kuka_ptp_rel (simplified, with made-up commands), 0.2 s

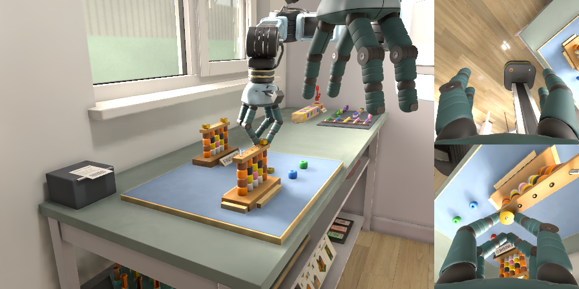R joints 103 57 -108 120 -91 84 -125, 410 -219 143, 1 -9 -100, 99 13 0, 18, tips 18 -17 131, 19 18 131, -19 6 127, -19 -6 127. L joints 114 48 -97 105 -72 97 -33, 446 185 289, 0 0 -100, 0 -100 0, 112, tips 19 66 131, 19 -66 131, -19 -66 131, -19 66 131. Torso joints 639. Base. Camera 684 526 337, -21 -94 -26, -97 23 -4

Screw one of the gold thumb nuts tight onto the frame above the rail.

R: PTP_REL {A1 -0.42, A2 0.01, A3 0.42, A4 -0.09, A5 1.73, A6 0.62, A7 21.79}
R: GRIP(3.1)
R: SET_thumb({thumb_x 0.0, thumb_y 1.3, thumb_z -1.0})
R: SET_index({index_x 0.0, index_y -2.0, index_z -1.0})
R: SET_middle({middle_x 0.0, middle_y -2.1, middle_z -0.9})
R: SET_ring({ring_x 0.0, ring_y 2.4, ring_z -1.9})
